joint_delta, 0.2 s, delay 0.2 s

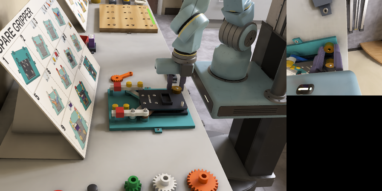R joints -30 22 20 118 -24 48 -46, 354 305 878, 0 0 -100, -100 -1 0, 25. Torso joints 416. Camera 583 1030 1337, -14 -82 -55, -99 12 7

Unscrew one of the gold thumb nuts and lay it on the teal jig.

R496501497502497496507510
